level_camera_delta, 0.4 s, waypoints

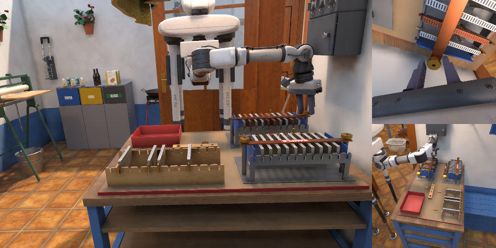R 461 252 941, 16 99 -1, -48 9 87, 35. Base. Camera 391, -1 29 96, 100 5 0

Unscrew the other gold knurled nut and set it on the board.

R500500500501507499465 B500500500
